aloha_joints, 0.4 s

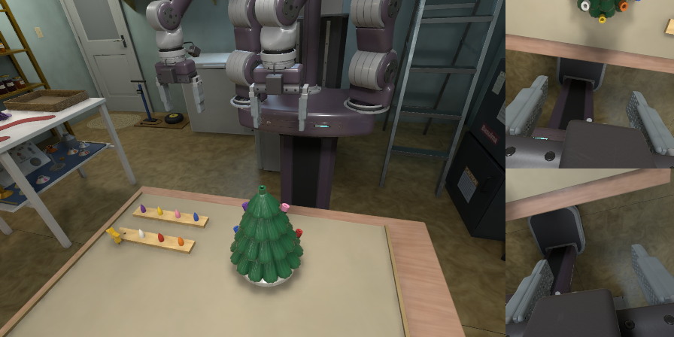R joints 30 -9 11 129 0 50 -30, 269 -309 1152, 0 0 -100, 0 -100 0, 94. L joints -35 14 1 111 0 55 35, 346 -15 1157, 0 0 -100, 0 -100 0, 94. Torso joints 784. Base. Camera 880 110 1404, -78 -29 -56, -30 95 -7
[-0.618, 0.237, 0.011, 1.932, -0.001, 0.961, 0.618, 1.00, 0.521, -0.165, 0.185, 2.245, 0.001, 0.876, -0.521, 1.00, 0.784, 0.000, 0.000, 0.000]

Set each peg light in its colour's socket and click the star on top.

[-0.616, 0.244, 0.011, 1.926, 0.000, 0.962, 0.617, 1.00, 0.520, -0.158, 0.186, 2.239, 0.000, 0.875, -0.520, 1.00, 0.783, 0.000, 0.000, 0.000]
